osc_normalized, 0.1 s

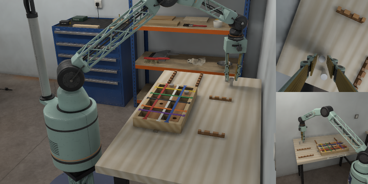R 859 -492 905, 0 0 -100, -65 76 0, 38. Base. Camera -787 -1360 1682, 62 65 -44, 71 -71 -4

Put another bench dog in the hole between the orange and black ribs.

[0.000, 0.000, 0.000, 0.000, 0.000, 0.000, 1.00, 0.000, 0.000, 0.000]
